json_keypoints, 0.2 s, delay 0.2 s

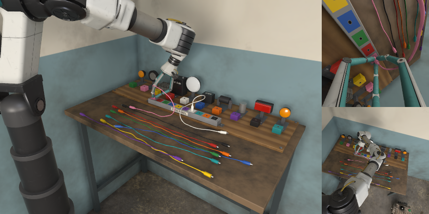R 608 -304 54, -6 47 -88, 0 88 47, 6, tips 0 -8 196, 8 4 197, -9 7 198. Base. Camera -589 -516 608, 88 13 -46, 14 -99 -1
{"arm": {"points": [615.3, -360.6, 159.8, 607.8, -315.9, 47.9, 607.9, -292.7, 60.2], "thumb": [0.0, -7.7, 196.3], "index": [8.4, 4.2, 197.5], "middle": [-8.7, 7.5, 197.9]}, "base": [0.0, 0.0, 0.000]}

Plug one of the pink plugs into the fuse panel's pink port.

{"arm": {"points": [615.4, -360.1, 164.4, 607.3, -325.7, 47.2, 607.6, -282.8, 69.8], "thumb": [0.0, 11.5, 188.4], "index": [-21.7, -12.7, 181.5], "middle": [21.5, -12.6, 181.9]}, "base": [0.0, 0.1, 0.000]}
